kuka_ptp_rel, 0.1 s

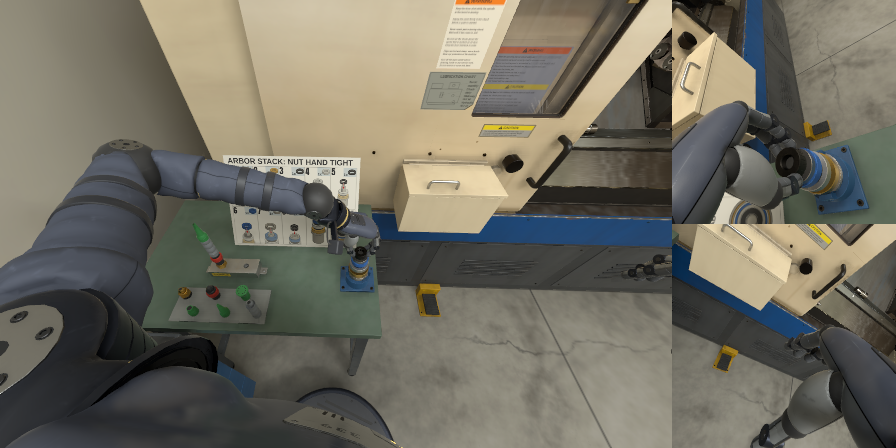R joints 5 67 19 130 71 -89 22, 423 -359 344, 0 0 -100, 98 17 0, 96, tips 15 -12 123, 21 106 124, 4 106 125, -13 107 122, -28 104 102. L joints 81 49 -104 113 63 -37 19, 479 103 161, 1 0 -100, -56 83 0, 25, tips 15 -26 124, 25 -66 126, 6 -66 125, -9 -40 61, -21 -40 55. Torso joints 853. Base. Head 22 50. Camera 122 29 700, 60 24 -77, 37 -93 0

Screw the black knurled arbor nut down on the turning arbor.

R: PTP_REL {A1 0.03, A2 0.03, A3 -0.04, A4 0.05, A5 0.01, A6 0.00, A7 0.07}
L: PTP_REL {A1 0.50, A2 -0.57, A3 -0.15, A4 -2.45, A5 10.52, A6 -0.30, A7 -14.79}
L: GRIP(9.8)
